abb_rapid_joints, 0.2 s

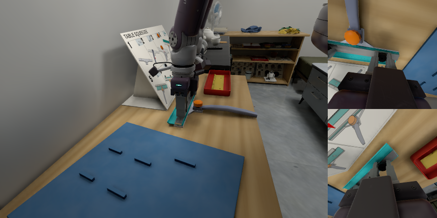R joints -1 49 36 77 0 18 27, 457 -185 34, -1 0 -100, -45 -89 0, 24. L joints -31 55 31 70 0 24 -141, 435 -37 34, 1 0 -100, -13 99 0, 24. Torso joints 803. Base. Camera 261 425 314, 40 -78 -48, -90 -44 -4
T_ROB_R: MoveAbsJ [-0.5,49.4,36.5,76.6,0.5,17.7,27.1], vmax, fine, tool0;
T_ROB_R: g_MoveTo 23.7;
T_ROB_L: MoveAbsJ [-31.2,55.5,30.9,69.5,-0.4,23.5,-140.7], vmax, fine, tool0;
T_ROB_L: g_MoveTo 23.5;
Set_torso [803.0];
Set_base [0.0,0.0,0.0];

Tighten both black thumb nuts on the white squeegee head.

T_ROB_R: MoveAbsJ [-0.6,49.5,36.4,76.5,-0.7,17.8,47.8], vmax, fine, tool0;
T_ROB_R: g_MoveTo 17.9;
T_ROB_L: MoveAbsJ [-31.1,55.7,30.8,69.2,-0.1,23.8,-160.6], vmax, fine, tool0;
T_ROB_L: g_MoveTo 18.6;
